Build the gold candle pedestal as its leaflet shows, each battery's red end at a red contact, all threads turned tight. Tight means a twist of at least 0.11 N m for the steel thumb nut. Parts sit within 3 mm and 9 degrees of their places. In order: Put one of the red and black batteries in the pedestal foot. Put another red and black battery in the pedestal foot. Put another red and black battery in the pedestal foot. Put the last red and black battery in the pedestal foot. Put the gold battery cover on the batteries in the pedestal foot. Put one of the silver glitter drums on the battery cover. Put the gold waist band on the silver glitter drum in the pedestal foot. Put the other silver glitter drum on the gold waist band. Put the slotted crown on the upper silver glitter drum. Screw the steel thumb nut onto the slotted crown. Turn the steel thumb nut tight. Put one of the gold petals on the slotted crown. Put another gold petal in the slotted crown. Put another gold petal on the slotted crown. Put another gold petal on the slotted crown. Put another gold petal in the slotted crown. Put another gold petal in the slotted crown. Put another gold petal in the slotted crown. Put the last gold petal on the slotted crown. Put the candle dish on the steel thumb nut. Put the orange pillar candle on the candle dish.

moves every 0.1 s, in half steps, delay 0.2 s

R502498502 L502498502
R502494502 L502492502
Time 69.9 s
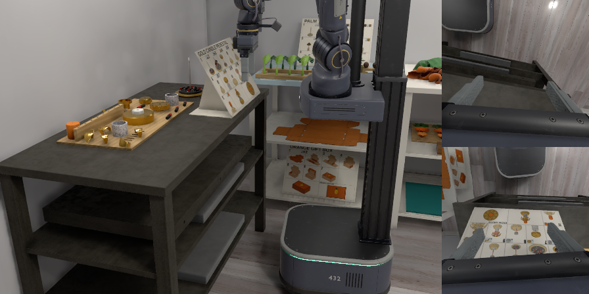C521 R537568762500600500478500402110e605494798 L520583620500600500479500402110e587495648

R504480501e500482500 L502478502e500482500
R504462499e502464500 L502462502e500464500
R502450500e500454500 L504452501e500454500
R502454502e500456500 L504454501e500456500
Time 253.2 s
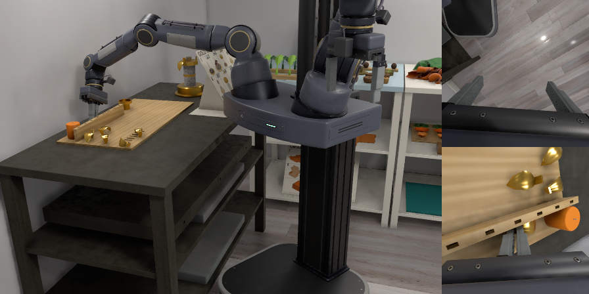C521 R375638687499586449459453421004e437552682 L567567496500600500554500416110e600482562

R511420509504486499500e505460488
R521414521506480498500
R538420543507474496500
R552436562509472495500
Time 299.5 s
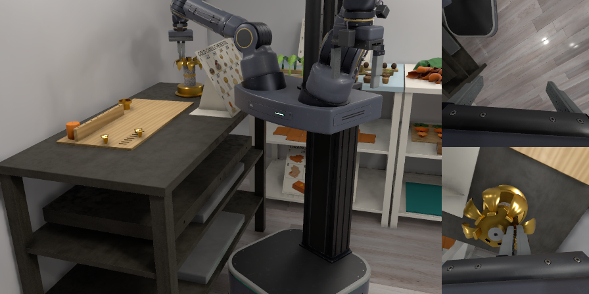C521 R452602817500600500401500484004e464535740 L576567526500600500554500416110e609482592

R504496499
R502488499
R501476496
R499464484502494499500
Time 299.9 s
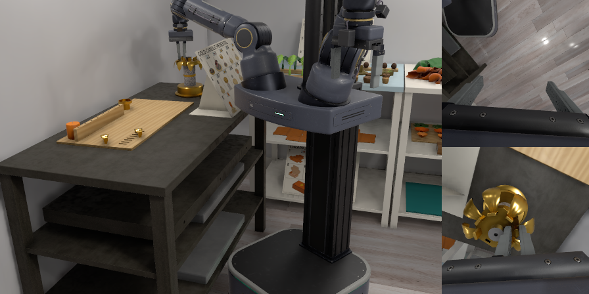C521 R452602817500600500401500484013e464535740 L576567526500600500554500416110e609482592

R496456468502488501500e486468460
R493460444505480503500e480452433
R490472419507474502500
R487494395509468502500
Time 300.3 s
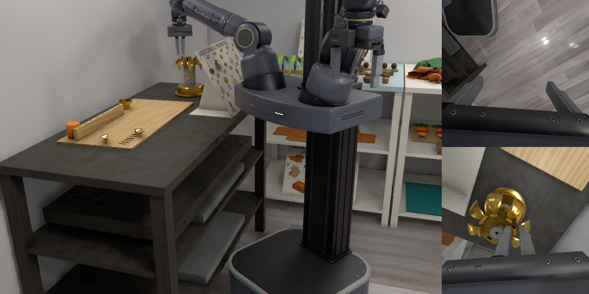C521 R451595812499600501402499479013e463531736 L576566526500600500554500416110e609482592

R485510383511466501500
R484522377510464499500e498444382
R483526376510462499503e505454386
R483528374510462499500e514458389
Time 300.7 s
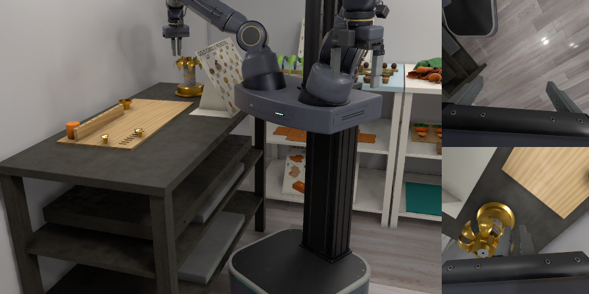C521 R447595787496600509411501454013e460514708 L576567526500600500554500416110e609482592

R484528373510464499500e522462393
R483528374511464497500
R484526377511464497500
R483528376511462497500
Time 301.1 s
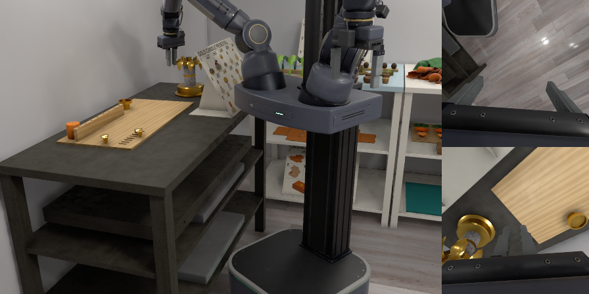C521 R443601761494599516427506432016e464506686 L576567526500600500554500416110e609482592

R484526377511464497500e534494404
R482526378511464495500e532506400
R481526376511464495500e537512401
R483528374513464494500e541518400
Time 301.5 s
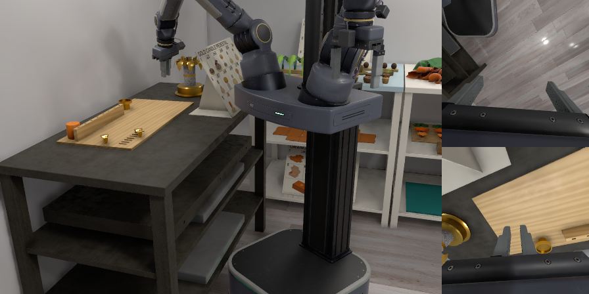C521 R440606739492597522444514418016e470504670 L576567526500600500554500416110e609482592

R484528377513464494500e543526401
R484528377513464494500e548534402
R482528378512464492500e553542405
R481528376512464492500e556548408
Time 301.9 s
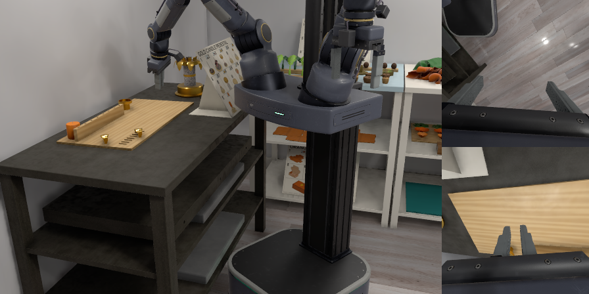C521 R436612712490595528468524408016e478508649 L576567526500600500554500416110e609482592

R482526378512466492500
R481526376514466492500
R484528379514466490500
R482530380514466490500
